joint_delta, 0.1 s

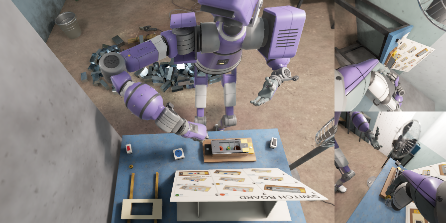R joints 134 63 -115 116 119 -49 -50, 419 -154 928, 0 -1 -100, 3 100 -1, 8, tips 15 36 124, 24 59 126, 6 59 125, -10 42 57. L joints -37 15 17 131 -38 57 -143, 214 158 952, 34 -63 70, -69 34 64, 96, tips 15 12 123, 21 -106 124, 4 -106 125, -13 -107 122. Torso joints 398. Base. Camera 758 -184 1732, -51 -10 -86, -1 99 -12

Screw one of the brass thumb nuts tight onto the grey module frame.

R474417551424574428390492t502513496i499492497m500495497r500500500 Lt500500500i500500500m500500500 B500500500
